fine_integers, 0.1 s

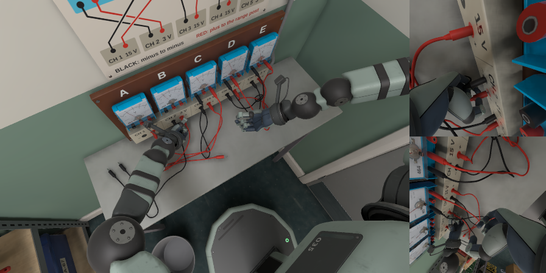R 451 -173 175, 64 77 -4, 1 -7 -100, 11, tips 14 23 90, 14 57 91, 5 36 62, -8 34 55. L 603 -85 58, 40 -90 -16, -2 -18 98, 0, tips 10 -29 89, 15 -47 93, 5 -38 53, -9 -36 47. Base. Camera 290 88 762, 29 -24 -93, -66 -75 -1
45073,-17253,17506,-15623,5158,-5707,1144,1384,2255,9011,1428,5671,9138,515,3648,6229,-825,3384,5531,60338,-8484,5815,17187,2789,3772,44,956,-2942,8928,1527,-4731,9252,538,-3761,5287,-861,-3614,4690,0,0,0

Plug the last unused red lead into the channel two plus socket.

45336,-17323,17361,-15624,5174,-5690,1138,1324,2232,8998,1415,5601,9140,514,3663,6238,-825,3385,5520,60543,-8680,6090,17117,2748,3970,22,1707,-4706,7964,1966,-2942,8002,538,-3760,5297,-858,-3562,4747,21,5,3
